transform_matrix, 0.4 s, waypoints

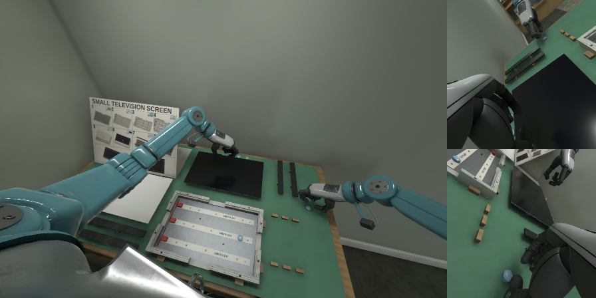R 526 -130 36, 1 5 -100, 22 97 6, 11, tips 18 28 106, 17 66 108, 6 43 74. L 555 231 95, 2 -5 -100, -42 91 -5, 11, tips 18 -28 106, 18 -66 108, 6 -43 74. Base. Head 25 44. Camera 126 35 598, 65 31 -69, 43 -90 0
right matrix: -0.975 0.222 0.015 0.526 0.223 0.973 0.054 -0.130 -0.002 0.056 -0.998 0.036; gripper: 0.011; thumb: 0.018 0.028 0.106; index: 0.017 0.066 0.108; middle: 0.006 0.043 0.074
left matrix: -0.909 -0.417 0.020 0.555 -0.418 0.907 -0.051 0.231 0.003 -0.055 -0.998 0.095; gripper: 0.011; thumb: 0.018 -0.028 0.106; index: 0.018 -0.066 0.108; middle: 0.006 -0.043 0.074
base: 0.000 0.000 0.000
head: 0.444 0.763

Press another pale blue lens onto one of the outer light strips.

right matrix: -0.975 0.223 0.016 0.525 0.223 0.974 0.050 -0.129 -0.005 0.052 -0.999 0.007; gripper: 0.012
left matrix: -0.909 -0.417 0.020 0.555 -0.417 0.907 -0.051 0.231 0.003 -0.055 -0.998 0.095; thumb: 0.017 -0.028 0.106; index: 0.017 -0.065 0.108
